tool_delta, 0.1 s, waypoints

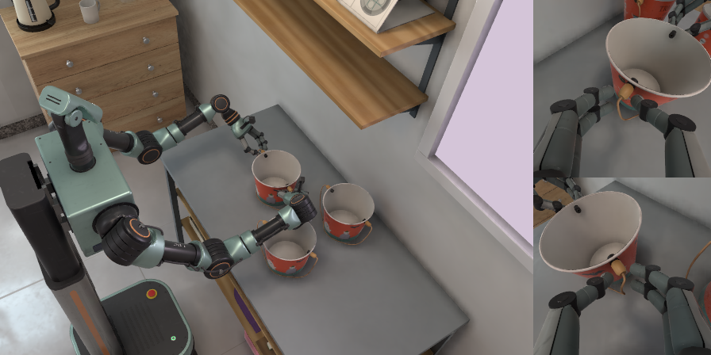R 145 1444 1113, -9 65 76, 99 16 -2, 20, tips 0 -19 146, 12 18 147, -12 18 147. L 32 1445 1318, 66 63 -41, -45 -10 -89, 20, tips 0 20 145, 12 -18 147, -12 -18 147. Base. Camera 1576, 3 77 63, 100 -4 0

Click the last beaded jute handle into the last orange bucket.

R498504482499499500504t500498500i500502500m500503500 L497499480500501501504t500502500i500499500m500497500 B500500500
